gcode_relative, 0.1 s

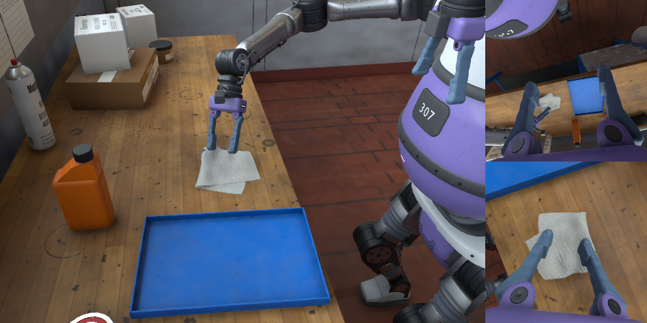R 640 -93 81, 21 51 -83, 81 -57 -15, 45. L 274 141 341, 0 0 -100, 0 100 0, 100. Camera 709 722 645, -12 -79 -60, -99 15 0

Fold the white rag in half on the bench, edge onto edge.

T1 G91 G1 X-0.1 Y18.7 Z-2.3 A-3.8 B-0.6 C5.1 S45.8
